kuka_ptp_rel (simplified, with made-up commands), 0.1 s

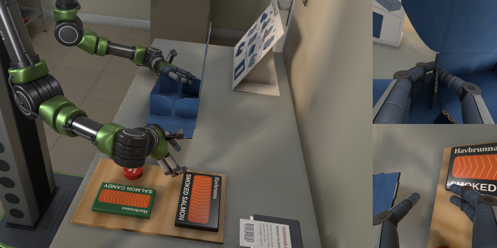R joints 30 11 87 68 -108 54, 566 -292 66, 50 40 -77, 26 -91 -31, 54, tips 0 -36 145, 12 35 147, -12 35 146. L joints 18 -8 83 98 -79 4, 553 171 55, 92 -36 -15, -30 -90 32, 0, tips 0 8 144, 12 -5 147, -12 -7 146. Torso joints 687. Base. Camera 642 -1069 757, -6 81 -59, 99 13 7

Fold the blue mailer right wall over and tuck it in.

R: GRIP(54.1)
L: PTP_REL {A1 0.03, A2 -0.03, A3 0.28, A4 -0.33, A5 0.19, A6 0.42}
